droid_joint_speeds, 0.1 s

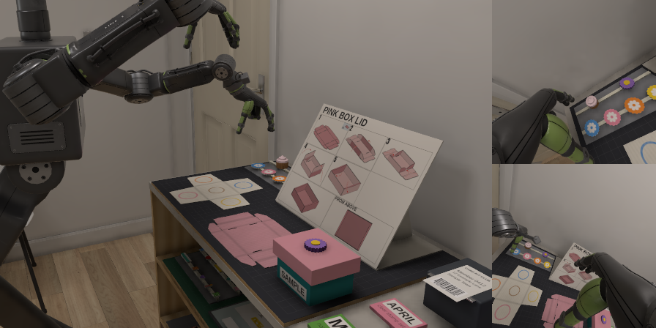R joints 121 7 -77 91 -96 103 -97, 422 62 1245, 0 0 -100, 100 0 0, 96, tips 15 -12 123, 21 106 124, 4 106 125, -13 107 122, -28 104 102. L joints 60 43 -49 86 45 -79 46, 607 288 953, -3 -8 -100, -97 -24 5, 96, tips 15 12 123, 23 -106 124, 6 -106 125, -10 -40 66, -21 -39 59. Torso joints 433. Base. Camera 168 -1205 1362, 25 91 -32, 96 -26 0

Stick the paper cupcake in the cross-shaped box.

[0.00, 0.00, 0.00, 0.00, 0.00, 0.00, 0.00, 0.00, 0.000, 0.000, 0.000, 0.000, 0.000, 0.000, 0.000, 0.000, 0.000, 0.000, 0.000, 0.000, 0.000, 0.000, 0.000, 0.19, -0.07, -0.27, -0.09, -0.08, 0.07, 0.02, 0.00, 0.000, 0.000, 0.000, 0.000, 0.000, 0.000, 0.000, 0.000, 0.000, 0.000, 0.000, 0.000, 0.000, 0.000, 0.000, 0.001, 0.000, 0.000, 0.00]
